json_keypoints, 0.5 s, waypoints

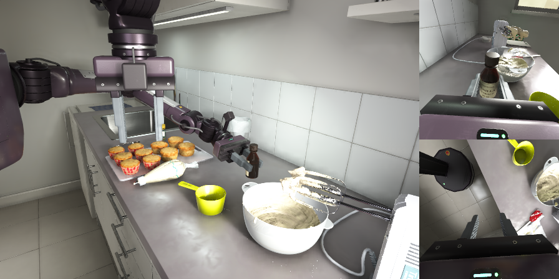R 523 -11 279, 0 0 -100, 91 41 0, 46. L 701 305 98, 75 -61 -25, -63 -78 0, 35. Camera 716 -378 410, -20 92 -33, 98 21 1
{"right": {"points": [523.5, -11.4, 398.7, 493.1, -25.0, 278.8, 553.0, 2.3, 278.6]}, "left": {"points": [610.8, 377.6, 128.7, 684.1, 283.4, 98.3, 718.5, 326.1, 98.5]}}

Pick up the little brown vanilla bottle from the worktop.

{"right": {"points": [523.6, -11.6, 398.6, 495.4, 6.1, 278.7, 550.9, -29.2, 278.5]}, "left": {"points": [566.5, 281.1, 146.6, 646.5, 194.1, 115.9, 673.3, 230.6, 116.0]}}
